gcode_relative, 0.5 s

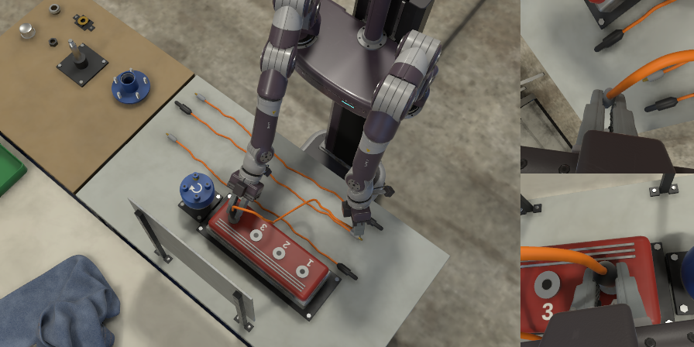R 570 -24 157, 67 8 -74, 9 -100 -2, 21. L 396 306 206, 21 28 -94, -67 -66 -34, 11. Base. Camera 989 453 1852, -31 -27 -91, -63 77 -1

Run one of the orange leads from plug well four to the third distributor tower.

T1 G91 G1 X-1.2 Y0.1 Z-25.6 A0.0 B0.0 C0.0 S0.0
T2 G91 G1 X-0.8 Y-0.1 Z0.2 A0.0 B0.0 C0.0 S0.0
